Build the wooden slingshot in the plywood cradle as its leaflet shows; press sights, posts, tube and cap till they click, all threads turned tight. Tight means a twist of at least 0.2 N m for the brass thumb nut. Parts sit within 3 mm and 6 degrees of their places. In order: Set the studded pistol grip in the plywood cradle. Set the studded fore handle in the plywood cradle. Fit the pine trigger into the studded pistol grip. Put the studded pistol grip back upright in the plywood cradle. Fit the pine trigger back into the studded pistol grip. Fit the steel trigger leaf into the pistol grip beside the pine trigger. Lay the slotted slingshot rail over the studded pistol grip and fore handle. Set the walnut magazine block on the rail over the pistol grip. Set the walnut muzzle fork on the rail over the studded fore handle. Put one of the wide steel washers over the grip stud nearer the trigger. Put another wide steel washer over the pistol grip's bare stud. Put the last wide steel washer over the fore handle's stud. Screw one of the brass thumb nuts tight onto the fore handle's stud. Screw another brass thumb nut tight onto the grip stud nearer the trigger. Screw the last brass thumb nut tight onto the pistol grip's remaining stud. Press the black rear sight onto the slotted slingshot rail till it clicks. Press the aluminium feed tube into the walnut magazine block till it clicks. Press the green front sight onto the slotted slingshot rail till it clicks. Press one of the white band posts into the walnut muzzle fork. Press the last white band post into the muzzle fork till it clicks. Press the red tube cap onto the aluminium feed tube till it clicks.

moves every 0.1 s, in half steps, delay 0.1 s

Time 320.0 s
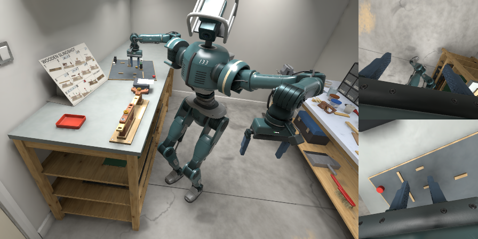C535 R427650632500600499400500495039e502590632 L576609363500600500400500505110e629566415

R483514631501478502500
R483516631501478502500
R483514627503478501500
R484514617503480501500
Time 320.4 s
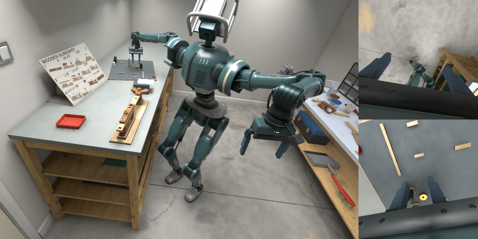C535 R425653660500600499402500479039e494591631 L576609363500600500400500505110e629565415

R484512598501482502500
R487508568501488502500
R490504541503492501500
R492502519
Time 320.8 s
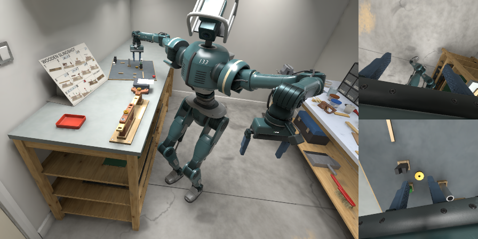C535 R423654676500600499404500471039e481593629 L576609363500600500400500505110e629565415

hold
hold
hold
hold
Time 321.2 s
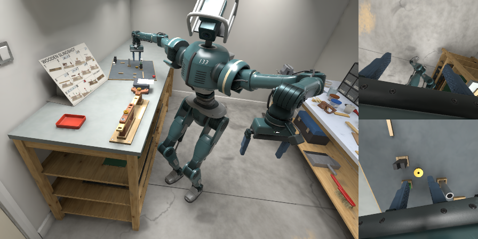C535 R422654677500600500405500470039e480593628 L576609363500600500400500505110e629565415

hold
R497500499
hold
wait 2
R499514498
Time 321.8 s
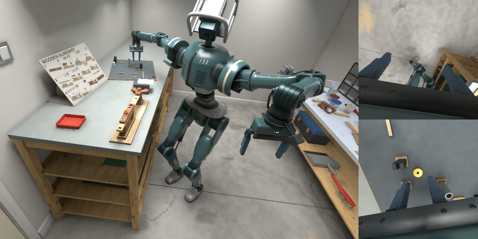C535 R422654677500600500405500470039e479593628 L576609363500600500400500505110e629565415

R502528499
R502538499
R501542502500502500500
R500542500e489528497
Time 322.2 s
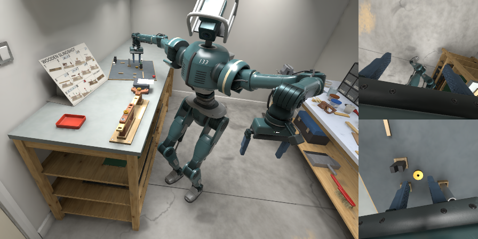C535 R422661677500600500405500470039e479596628 L576609363500600500400500505110e629565415

R500540500
R500538500
R500532500
R499518498
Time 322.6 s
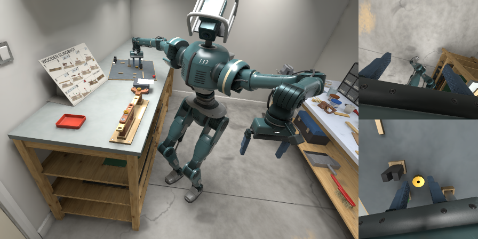C535 R422669677500600500404500471039e477601627 L576609363500600500400500505110e629565415

R500506500
hold
R500500500500500500474
hold
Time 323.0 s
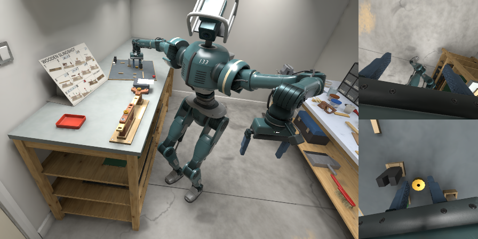C535 R422671677500600500404500471039e477602627 L576609363500600500400500505110e629565415

hold
hold
hold
hold
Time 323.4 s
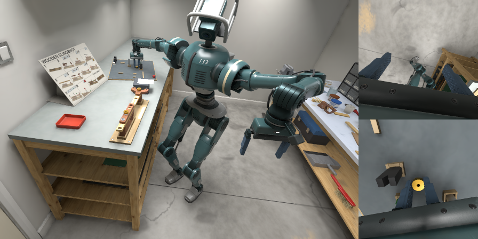C535 R422671677500600500404500471023e477602627 L576609363500600500400500505110e629565415

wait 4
R501500502
hold
hold
hold
R500482500
R499462498
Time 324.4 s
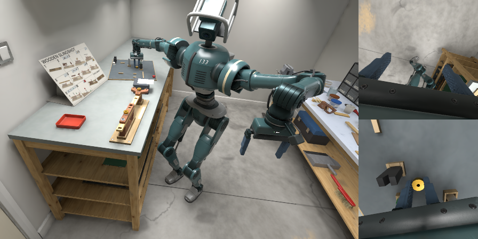C535 R422670677500600500404500471023e477601627 L576609363500600500400500505110e629565415

R503436493500498500500
R503420482500496500500
R504426456500490500500
R505444427500484500500e566474517
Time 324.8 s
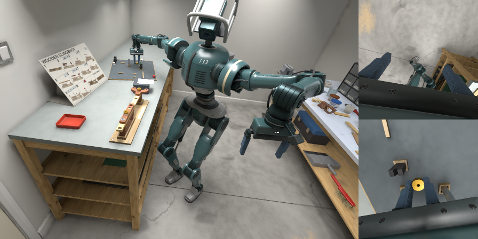C535 R423656674500600500405500469023e485593630 L576609363500600500400500505110e629565415

R508466404500480500500e568488513
R510482392499478498500
R510490384497476499500
R510492384497476499500
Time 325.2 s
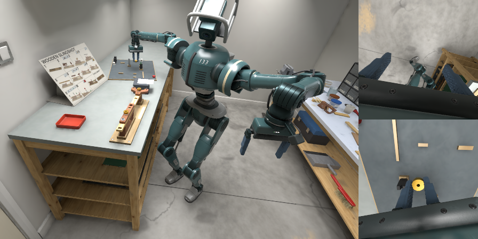C535 R424650654500600501411501455023e497590632 L576609363500600500400500505110e629565415

R510492384497476499500e529498501
R509492383499476498500e519502500
R509492383500476500500e504500500
R509492383497474499500e500498500
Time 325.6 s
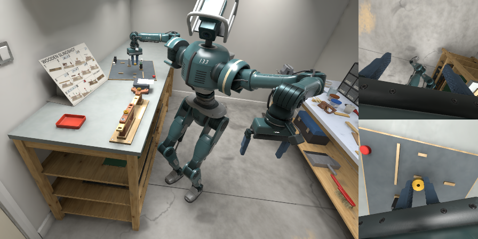C535 R426648629500600501420501440023e501589632 L576609363500600500400500505110e629566415

R508492385497474499500e488500500
R508492385497476499500e478500499
R507490384500476500500e468500498
R510490384500476500500e459500497
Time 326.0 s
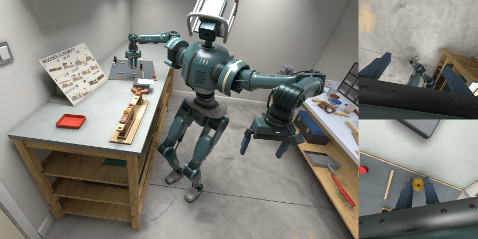C535 R428646605500600500432500426023e498588632 L576609363500600500400500505110e629566415

R510490384499476498500e445502493
R508492385497476499500e436502490
R508494385498476501500
R508490385498476501500
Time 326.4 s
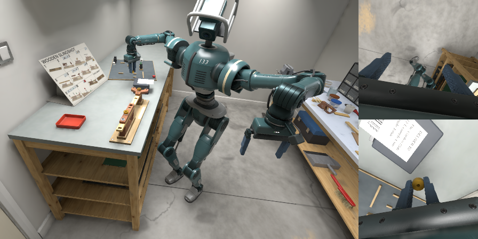C535 R430644581500600500446500416023e485589630 L576609363500600500400500505110e629565415

R509490387499476498500
R509490387499476498500
R507490386500476500500
R508490385500476500500
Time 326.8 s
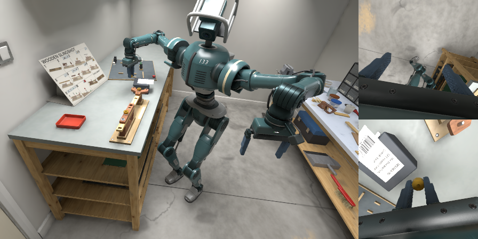C535 R432642556500600500462500407023e464589621 L576609363500600500400500505110e629565415

R509490387500476500500
R509490387498476501500
R509492387498476501500
R508492385499476498500
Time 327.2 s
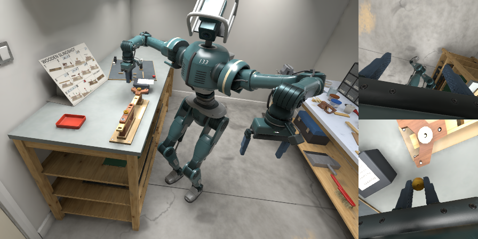C535 R434640532500600500479500402023e443591604 L576609363500600500400500505110e629565415

R508492385499476498500e424504389
R508494385498476501500e439500387
R508494385498476501500e450498385
R508494385498474501500
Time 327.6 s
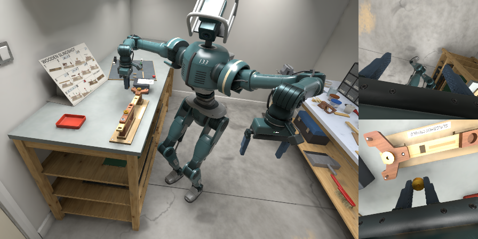C535 R436639508500600500497500400023e429592579 L576609363500600500400500505110e629565415

R508494385500474500500
R509494387500476500500
R509494387498476501500
R508496385498476501500
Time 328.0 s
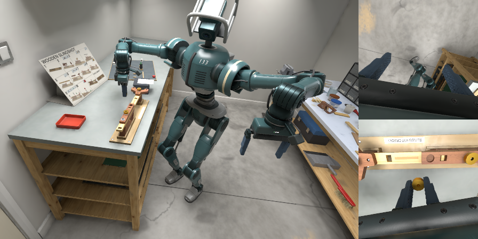C535 R438638484500600501515501401023e425592554 L576609363500600500400500505110e629565415

R508498385498476501500
R508502385497476499500
R508514393497478499500
R506524405498480501500
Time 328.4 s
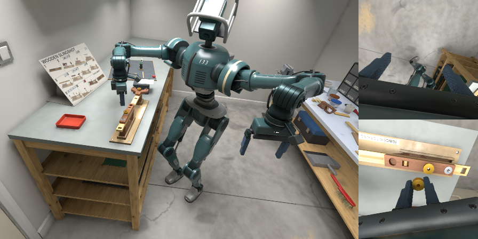C535 R440638459501600500532500405023e429592530 L576609363500600500400500505110e629565415

R505524430498484501500
R500518453498490501500
R498510478
hold
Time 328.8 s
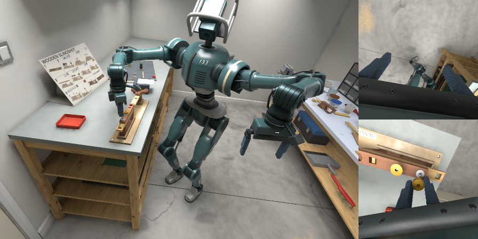C535 R441642446500600500541500409023e433593520 L576609363500600500400500505110e629565415

hold
hold
R505502504
R510504505
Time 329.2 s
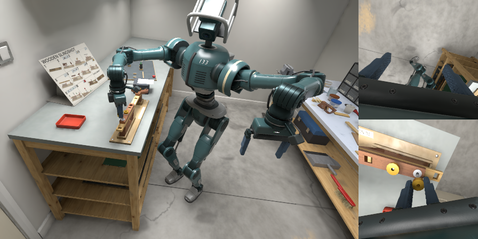C535 R441642446500600500541500409023e433593521 L576609363500600500400500505110e629566415

R512506504
R510508505
hold
hold
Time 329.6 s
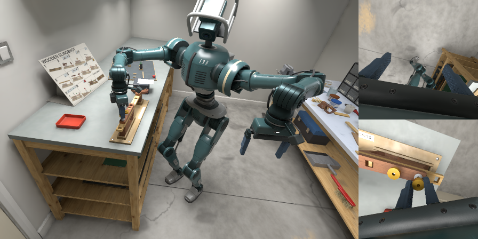C535 R444644447500600500541500409023e433594521 L576609363500600500400500505110e629566415

hold
hold
R502500499501498502500
R502502499
R502506499
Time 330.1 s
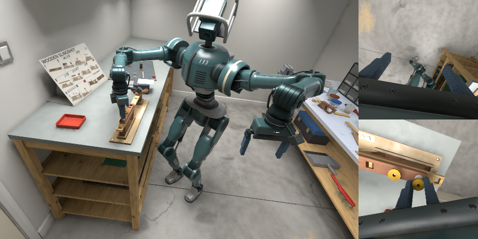C535 R444644447499600500542500409023e433594521 L576609363500600500400500505110e629566415

R500508500
R500510500
R500510500
R500508500
